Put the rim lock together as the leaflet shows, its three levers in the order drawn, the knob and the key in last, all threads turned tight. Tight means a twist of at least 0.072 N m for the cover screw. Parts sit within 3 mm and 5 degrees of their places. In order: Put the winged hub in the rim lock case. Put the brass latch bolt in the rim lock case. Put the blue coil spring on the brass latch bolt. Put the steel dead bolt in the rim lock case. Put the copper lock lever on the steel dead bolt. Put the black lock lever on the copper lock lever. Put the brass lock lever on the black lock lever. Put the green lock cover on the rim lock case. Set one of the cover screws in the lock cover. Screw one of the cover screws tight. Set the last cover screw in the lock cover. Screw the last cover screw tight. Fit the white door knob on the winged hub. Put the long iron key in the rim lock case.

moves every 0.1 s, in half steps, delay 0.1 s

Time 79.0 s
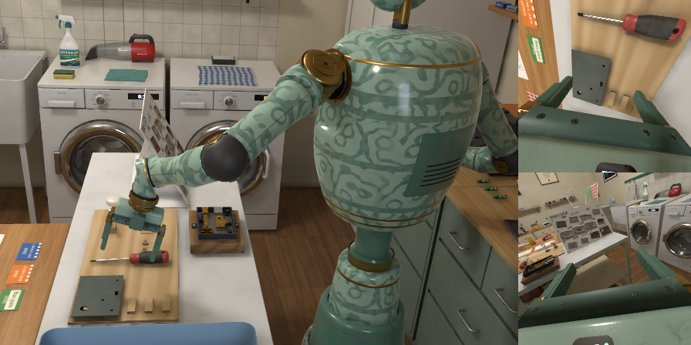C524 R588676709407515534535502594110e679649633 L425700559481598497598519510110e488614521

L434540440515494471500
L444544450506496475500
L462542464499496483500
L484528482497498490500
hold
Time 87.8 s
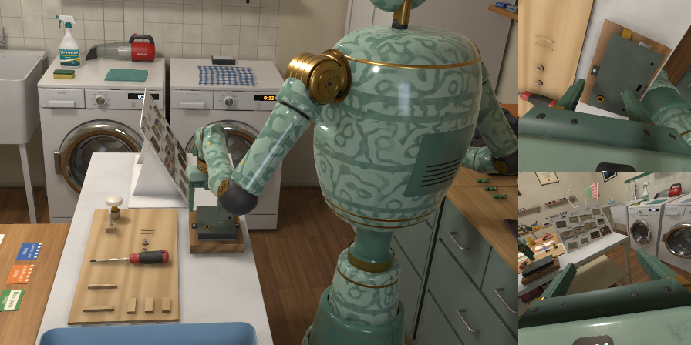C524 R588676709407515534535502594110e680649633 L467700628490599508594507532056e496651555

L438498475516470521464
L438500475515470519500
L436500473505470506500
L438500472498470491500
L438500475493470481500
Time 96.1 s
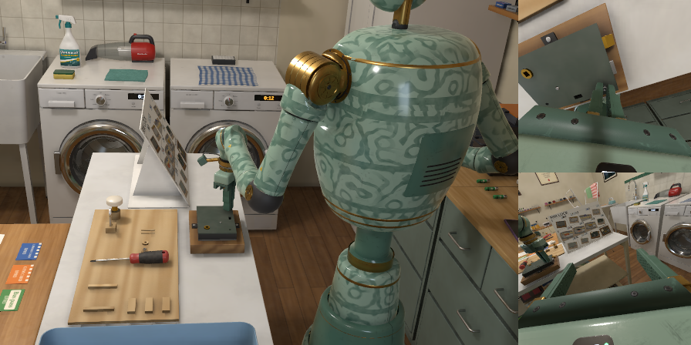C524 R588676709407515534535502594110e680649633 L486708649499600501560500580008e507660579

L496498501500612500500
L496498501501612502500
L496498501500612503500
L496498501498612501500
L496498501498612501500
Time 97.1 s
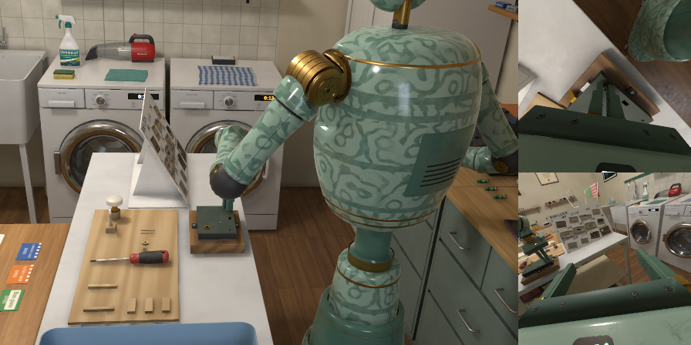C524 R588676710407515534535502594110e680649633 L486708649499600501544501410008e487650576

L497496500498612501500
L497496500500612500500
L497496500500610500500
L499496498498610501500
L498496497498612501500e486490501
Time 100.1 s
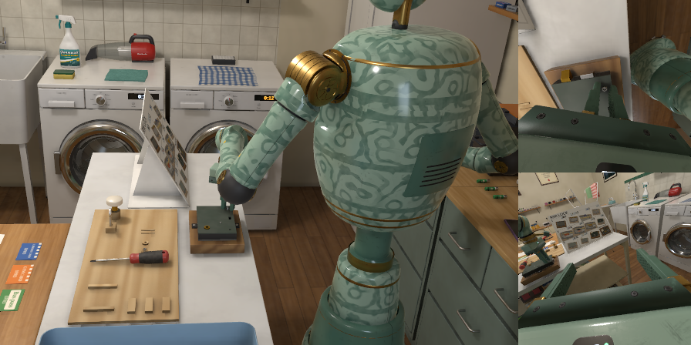C524 R588676710407515534535502594110e680649633 L486708649498600501600502502016e496656576

L501498502500388500500
L501500502500390500500
L500500500501388502500
L502500499501388502500
L503500500500390500500e560520522
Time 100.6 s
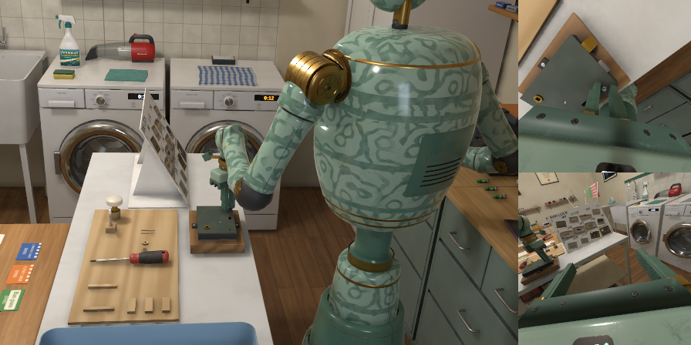C524 R588676710407515534535502594110e680649633 L486708649498600501558500581016e508661579

L501500502500390500500
L501500502500388500500
L500498500501388502500
L500500500501390502500
L500500500500398500496e554502534
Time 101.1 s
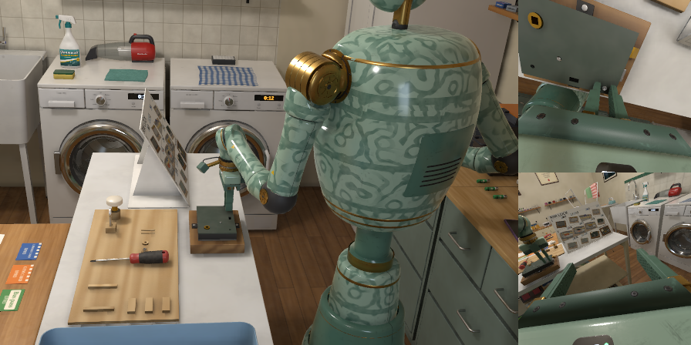C524 R588676710407515534535502594110e680649633 L486708649499600501462499592016e525664587

L501500502500434500500
hold
L500500500
hold
hold
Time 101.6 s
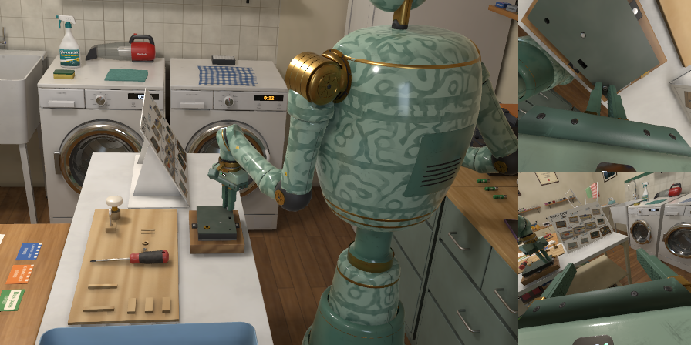C524 R588676709407515534535502594110e680649633 L486708649499600501429499571012e530664590

L500500500500500500488
hold
hold
hold
L500500500498508501500
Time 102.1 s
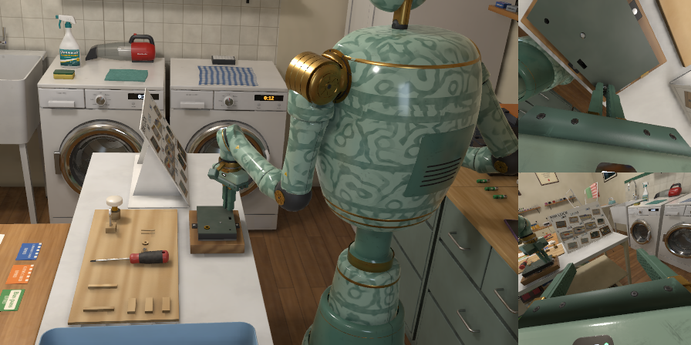C524 R588676710407515534535502594110e680649633 L486708649499600501429498571008e530664590

L500500500498546501500
L499500498500586500500e452498467
L499500498500606500500
L499500498500610500500
L497500500500612500500
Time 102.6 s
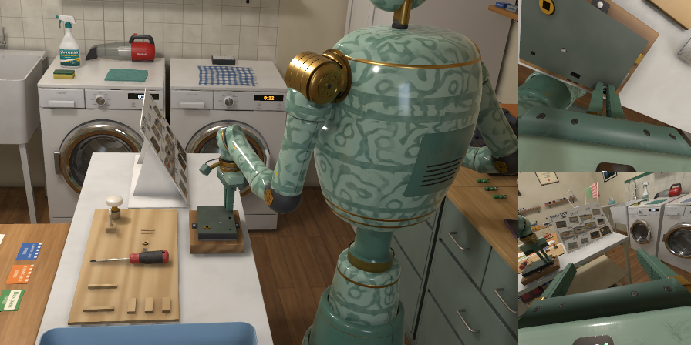C524 R588676709407515534535502594110e679649633 L487708649498600501483499599008e519664583

L497500500500612500500e432484471
L497500500500612500500
L498500501498612501500
L498500501498612501500
L497500502500612500500
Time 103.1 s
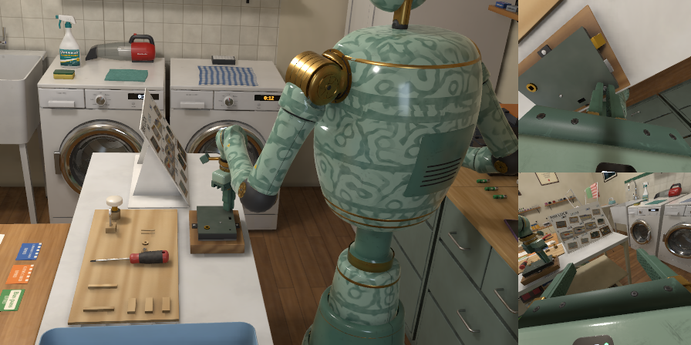C524 R588676709407515534535502594110e680649633 L487708648498600500575501566008e503659578

L498498501500612500500
L498498501500610500500
L500498503500612500500
L500498503500612500500
L500498503500610500500e474484500
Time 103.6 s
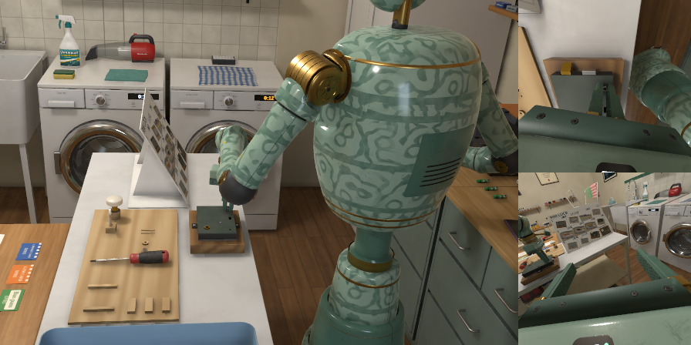C524 R588676709407515534535502594110e680649633 L486708648498600501595502470008e492653576

L500498503500610500500
L501498502500612500500
L501498502500612500500
L501498502499612498500
L501498502499610498500e484486502
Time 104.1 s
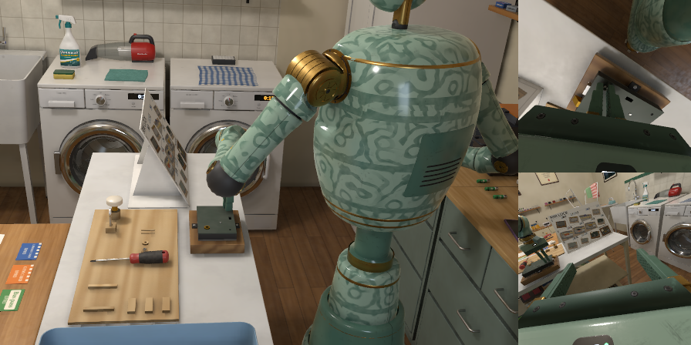C524 R588676709407515534535502594110e680649633 L486708649498600501525501403008e485648576

L503498500500610500500
L502498499500612500500
L502498499500612500500
L502498499497612500500
L500498497497610500500e488490504
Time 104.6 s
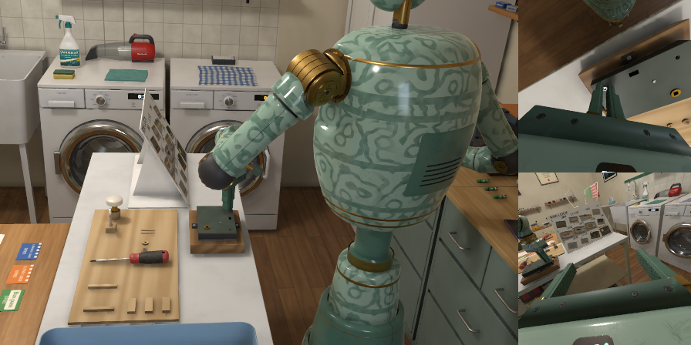C524 R588676710407515534535502594110e679649633 L486708649498600501431500428008e481644577

L500498497500602500500
L500498497500564500500
hold
L499498498498504501500
hold
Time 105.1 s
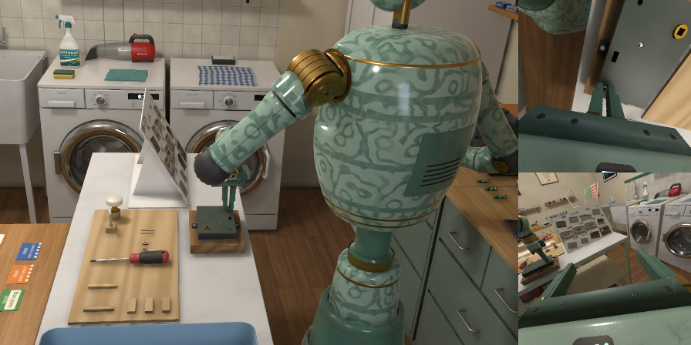C524 R588676710407515534535502594110e679649633 L487708649499600501402499479008e480643577

hold
L498498497500498500510
L499498496500498500508
L500498497
hold
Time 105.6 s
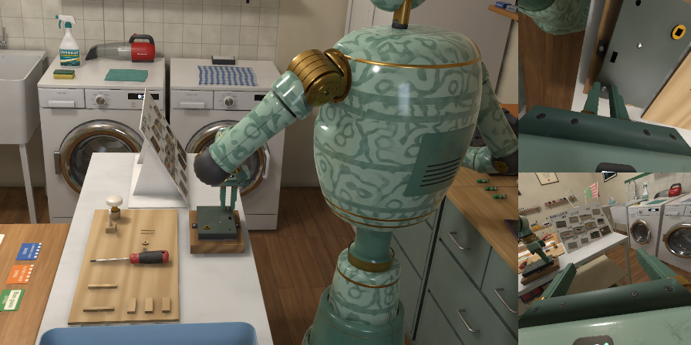C524 R588676709407515534535502594110e679649633 L486708649498600501402499479016e479643577

L498500501500492500500
L500498500500456500500
L500498500500414500500
L503498500500392500500
L503500500500390500500e519518498
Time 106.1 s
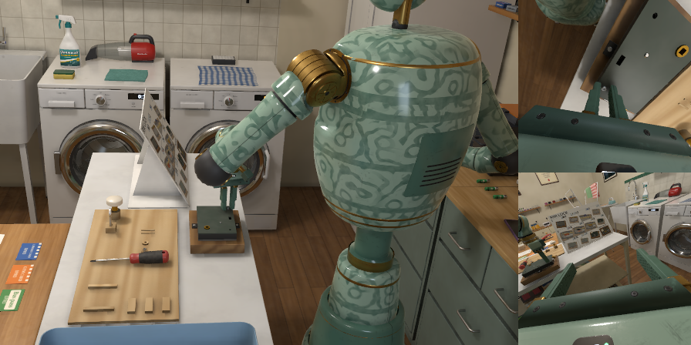C524 R588676709407515534535502594110e679649633 L486708649498600501420499441016e481644577

L500500500500390500500
L500500500501388502500
L500500500501388502500
L500498500502388499500e523518497
L502500499500388500500
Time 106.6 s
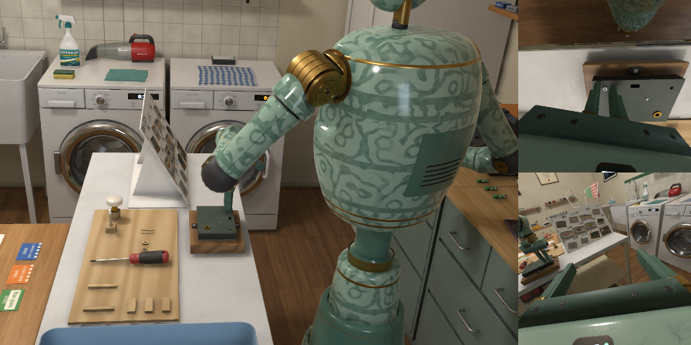C524 R588676709407515534535502594110e680649633 L486708649498600501508501400016e486649576

L502500499500390500500
L500500500501390502500
L500500500500388500500e528518501
L500500500500388500500
L500498500500390500500
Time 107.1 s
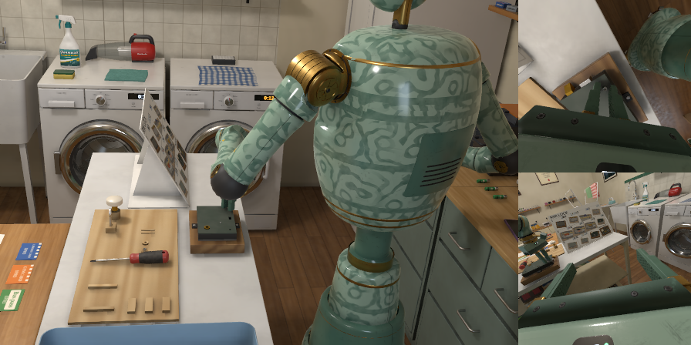C524 R588676710407515534535502594110e679649633 L486708649499600501589501455016e493653576

L502500499500388500500
L502500499501388502500e539522505
L500500500501390502500
L501498502500390500500
L501500502500388500500
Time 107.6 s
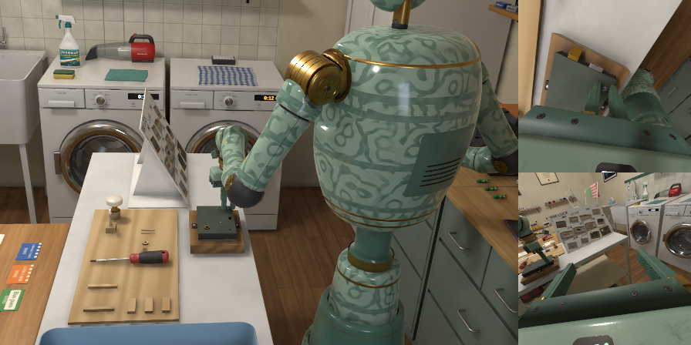C524 R588676709407515534535502594110e679649633 L486708649498600501585501552016e502658577

L500500500500388500500
L502500499500390500500
L502500499500390500500
L502500499501390502500
L501498502501388502500
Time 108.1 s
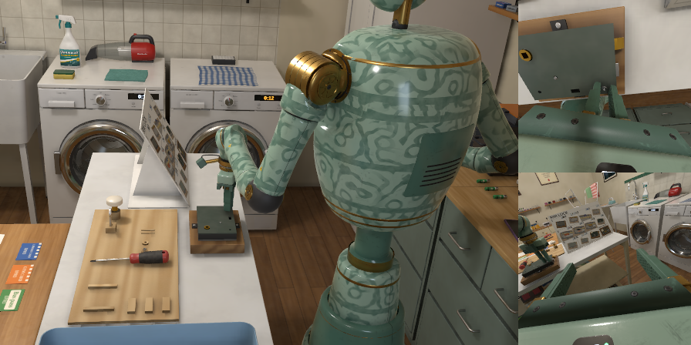C524 R588676709407515534535502594110e679649633 L487708649499600501501499600016e516663582

L501498502500388500500
L501500502500396500496
L500500500498436501500
L500500500500476503500
hold
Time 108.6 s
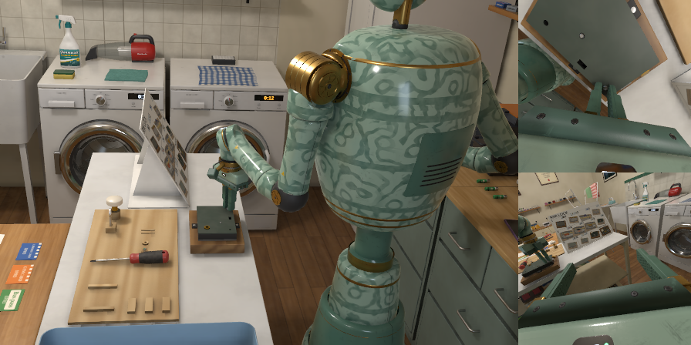C524 R588676710407515534535502594110e679649633 L487708649499600501428499570012e528664589

hold
hold
L500500500500500500488
hold
hold
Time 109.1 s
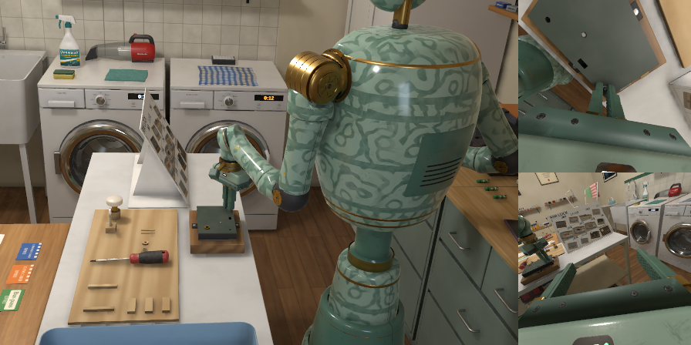C524 R588676710407515534535502594110e679649633 L487708649498600501428498569008e528664589

hold
L500500500500508500500
L499500498500546500500
L499500498500586500500e448498469
L499500498500606500500
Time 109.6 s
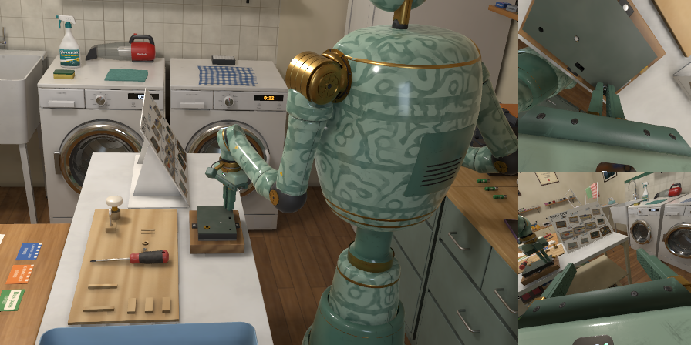C524 R588676710407515534535502594110e679649633 L487708649499600501453498588008e523664586

L497500500498612501500
L497500500498612501500
L497500500500612500500
L496500501500612500500
L497500502500612500500
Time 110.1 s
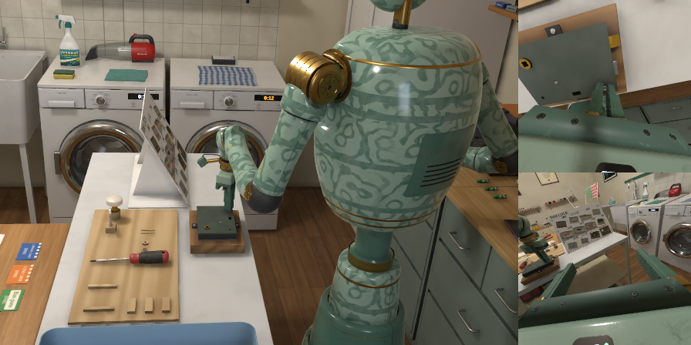C524 R588676709407515534535502594110e680649633 L487708648499600501551500586008e508661579

L497500502500612500500
L497500502500612500500
L497500502501612502500
L498500504501612502500
L498500504500612500500
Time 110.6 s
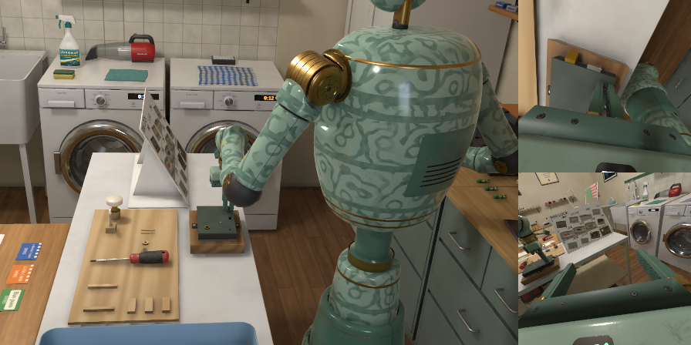C524 R588676709407515534535502594110e680649633 L487708648498600501600502502008e495655576

L500500503500612500500
L500500503500612500500
L501500504500614500500
L501500504500612500500e480486503
L502500503500612500500
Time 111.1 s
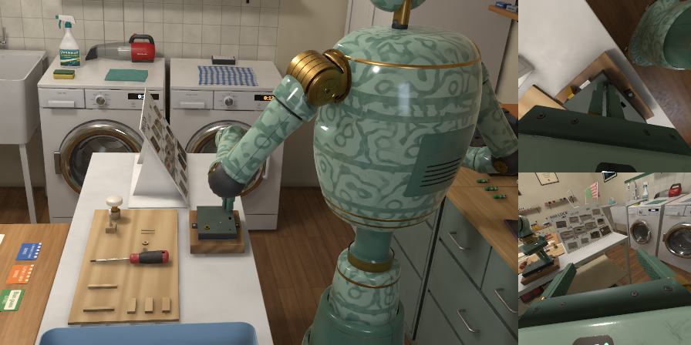C524 R588676709407515534535502594110e679649633 L486708648498600500554501416008e487650576

L501498502500610500500
L501498502499610498500
L503498500499612498500
L503498500500612500500e488488501
L503498500500610500500
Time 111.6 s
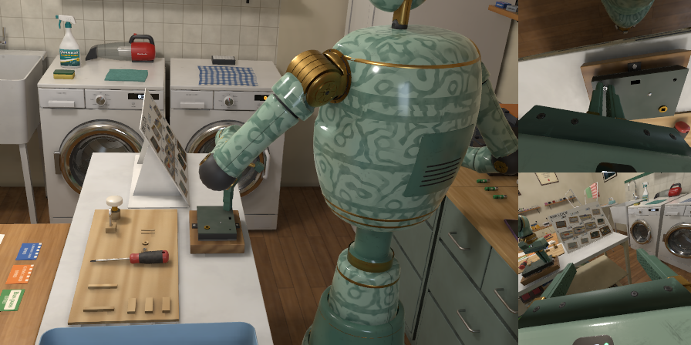C524 R588676710407515534535502594110e680649633 L486708649498600501457500410008e482646576

L502498499499612498500
L502498499499612498500
L500498497497604500500
L500498497498566501500
L500498497500524500500
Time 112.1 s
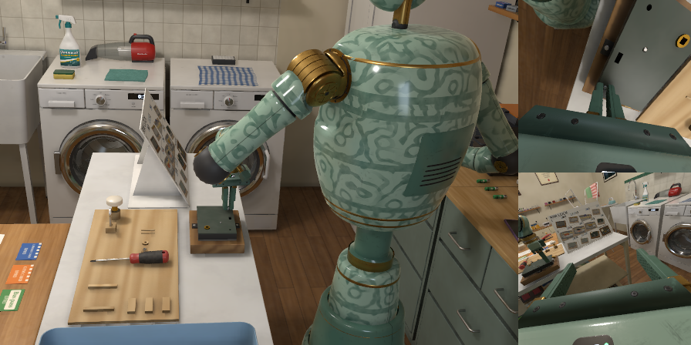C524 R588676710407515534535502594110e679649633 L487708649498600501403499477008e479642577

L500498497500504500500
hold
hold
hold
hold
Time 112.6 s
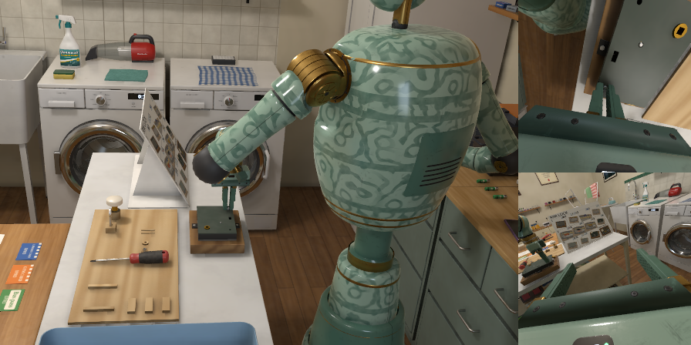C524 R588676710407515534535502594110e679649633 L487708649499600501402499479008e479642577

hold
hold
hold
hold
hold
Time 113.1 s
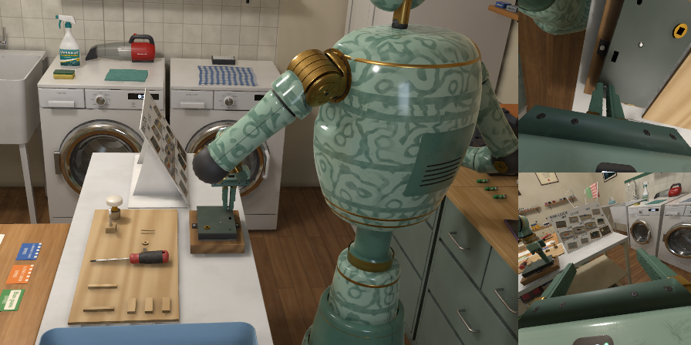C524 R588676710407515534535502594110e679649633 L487708649499600501402499479008e479642577

hold
hold
hold
hold
hold
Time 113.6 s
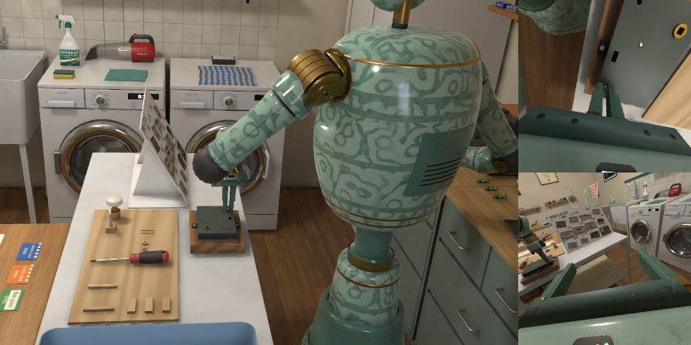C524 R588676710407515534535502594110e679649633 L487708649499600501402499479008e479642577

hold
hold
hold
hold
hold
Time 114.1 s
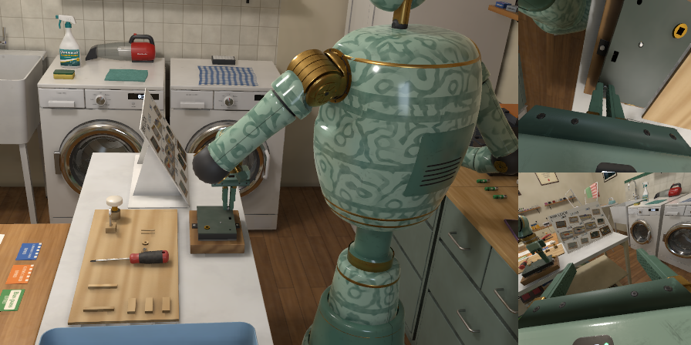C524 R588676710407515534535502594110e679649633 L487708649499600501402499479008e479642577

hold
hold
hold
L499498496500498500510
L499498496500498500508
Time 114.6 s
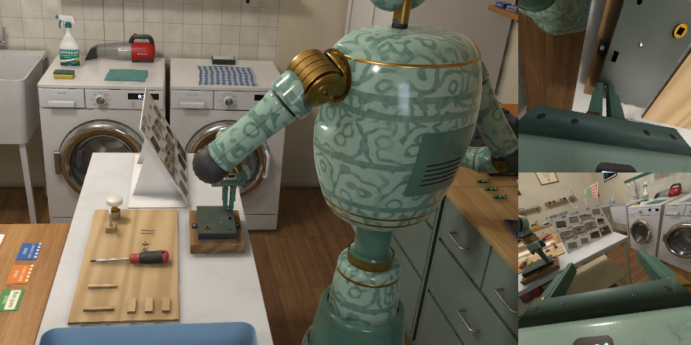C524 R588676710407515534535502594110e679649633 L487708649499600501402499479010e479642577

hold
L500500500
L498500501498496501500
L500498500500460500500e510510500
L502498499500416500500
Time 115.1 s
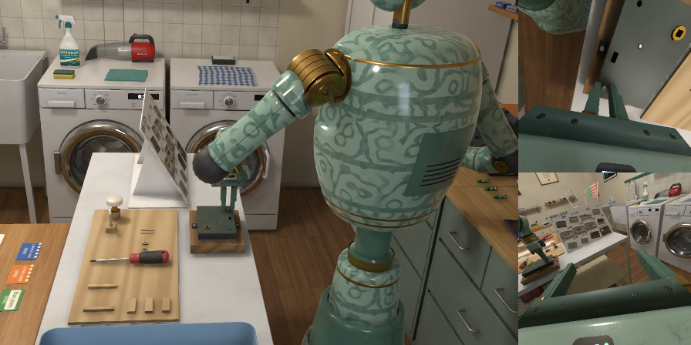C524 R588676710407515534535502594110e679649633 L487708649499600501408499460016e479643577

L502500499500394500500
L501500502500390500500
L500500500500388500500
L500498500501388502500e519518495
L500498500501388502500
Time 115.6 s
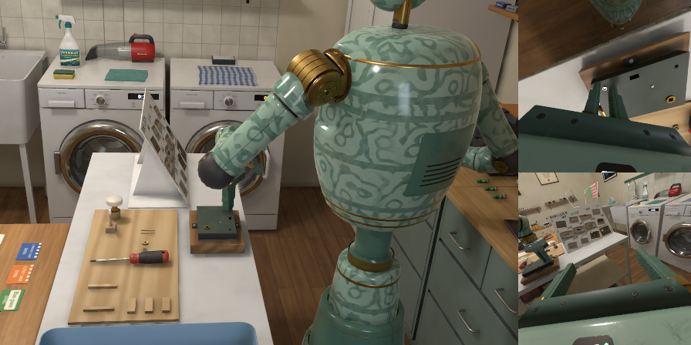C524 R588676710407515534535502594110e679649633 L487708649498600501476500403016e483646576

L502500499500388500500
L500500500500390500500
L500500500501388502500e524518499
L500500500501388502500
L503500500502390499500
